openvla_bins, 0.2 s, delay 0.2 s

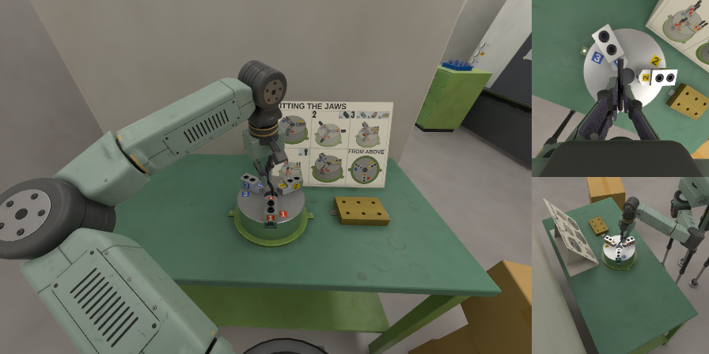R -2 -4 548, 2 66 75, 89 -35 29, 7. Base. Camera 528, 0 -78 -63

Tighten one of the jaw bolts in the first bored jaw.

128 128 128 128 128 128 0 128 128 128
